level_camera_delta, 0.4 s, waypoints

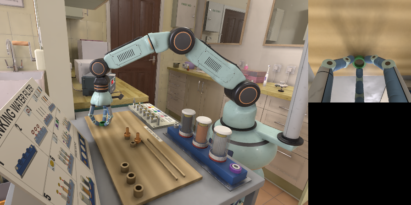R -219 351 738, 0 100 0, -2 0 -100, 28, tips 0 -23 147, 19 11 146, -19 11 146. Base. Camera 382, 2 31 95, 100 -6 0

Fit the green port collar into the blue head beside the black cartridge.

R531387497500489500485t500509497i490494495m510494495 B500500500
